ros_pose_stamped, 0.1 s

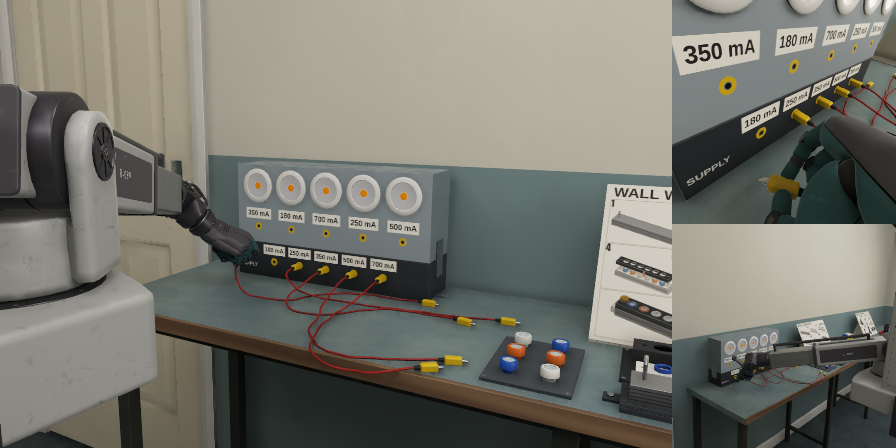R 726 369 869, 42 27 -87, 52 -85 -1, 0, tips 18 36 104, 20 58 104, 7 33 70, -8 28 64, -17 31 56. Base. Camera -220 -567 1205, 81 56 -18, 57 -82 1
pose: {position: {x: 0.7257, y: 0.3686, z: 0.8688}, orientation: {x: -0.930, y: -0.262, z: -0.247, w: 0.076}}
gripper: {position: 0.0000}
thumb: {thumb_x: 0.0175, thumb_y: 0.0361, thumb_z: 0.1040}
index: {index_x: 0.0202, index_y: 0.0582, index_z: 0.1039}
middle: {middle_x: 0.0068, middle_y: 0.0327, middle_z: 0.0699}
ring: {ring_x: -0.0078, ring_y: 0.0283, ring_z: 0.0642}
little: {little_x: -0.0167, little_y: 0.0305, little_z: 0.0559}
base: {forward: 0.0000, left: 0.0000, turn_left: 0.000}

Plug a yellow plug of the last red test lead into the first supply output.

pose: {position: {x: 0.7501, y: 0.3382, z: 0.8573}, orientation: {x: -0.956, y: -0.149, z: -0.250, w: 0.042}}
thumb: {thumb_x: 0.0187, thumb_y: 0.0466, thumb_z: 0.0977}
index: {index_x: 0.0214, index_y: 0.0465, index_z: 0.0967}
middle: {middle_x: 0.0068, middle_y: 0.0324, middle_z: 0.0705}
ring: {ring_x: -0.0079, ring_y: 0.0283, ring_z: 0.0631}
little: {little_x: -0.0159, little_y: 0.0307, little_z: 0.0575}
base: {forward: -0.0001, left: 0.0000, turn_left: 0.000}
